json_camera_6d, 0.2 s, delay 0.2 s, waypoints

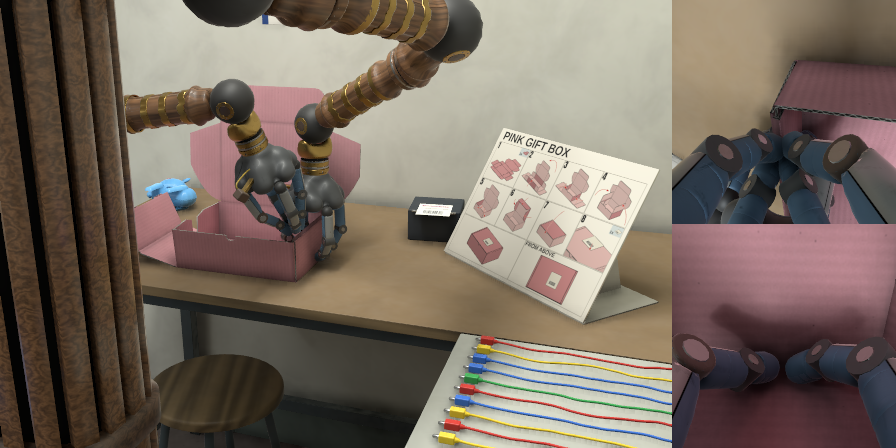R -44 63 1709, 0 95 31, 89 -14 43, 16, tips 0 -19 174, 17 -1 173, 0 17 174, -16 1 174. L -90 0 1596, 36 80 48, -83 51 -22, 3, tips 0 10 181, 10 -2 180, -1 -13 183, -8 -1 183. Base. Camera 626, -1 -95 -32
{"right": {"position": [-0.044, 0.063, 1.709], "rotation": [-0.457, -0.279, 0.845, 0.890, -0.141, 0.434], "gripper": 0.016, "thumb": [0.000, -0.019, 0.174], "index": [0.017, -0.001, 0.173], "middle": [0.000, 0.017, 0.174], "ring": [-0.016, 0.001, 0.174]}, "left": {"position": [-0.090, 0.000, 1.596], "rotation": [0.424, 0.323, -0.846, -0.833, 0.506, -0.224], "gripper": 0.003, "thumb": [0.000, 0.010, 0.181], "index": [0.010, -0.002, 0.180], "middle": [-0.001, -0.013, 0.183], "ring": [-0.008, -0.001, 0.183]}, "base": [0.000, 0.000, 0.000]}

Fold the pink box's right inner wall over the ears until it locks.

{"right": {"position": [-0.043, 0.066, 1.709], "rotation": [-0.458, -0.276, 0.845, 0.889, -0.142, 0.435], "gripper": 0.001, "thumb": [0.000, -0.016, 0.172], "index": [0.013, 0.002, 0.171], "middle": [0.004, 0.014, 0.173], "ring": [-0.014, 0.000, 0.173]}, "left": {"position": [-0.090, 0.001, 1.595], "rotation": [0.436, 0.324, -0.840, -0.829, 0.507, -0.234], "gripper": 0.000, "thumb": [0.000, 0.001, 0.176], "index": [0.001, -0.001, 0.174], "middle": [0.001, 0.002, 0.174], "ring": [0.002, 0.001, 0.174]}, "base": [0.000, 0.000, 0.001]}
